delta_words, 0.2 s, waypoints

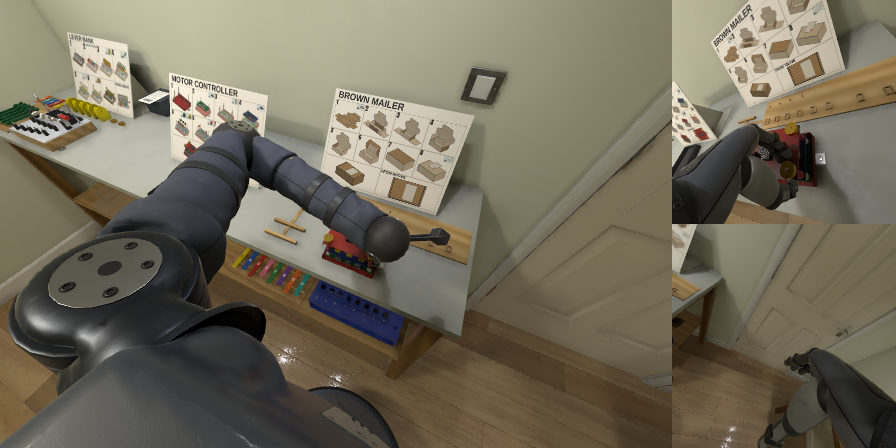R 545 288 -116, 0 100 0, 62 0 78, 96, tips 15 -12 123, 21 106 124, 4 106 125, -13 107 122, -28 104 102. L 89 525 340, 1 100 -2, 6 -2 -100, 31, tips 15 -24 124, 24 -69 126, 7 -70 125, -10 -41 66, -21 -39 60. Base. Head 38 50. Camera 618, 0 77 64, 100 0 0

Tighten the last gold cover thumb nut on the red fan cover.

R left 1 away 1 L left 1 down 1 near 1 tipleft 1 open 1t500500500m500500500l499500500 B500500500 E499500
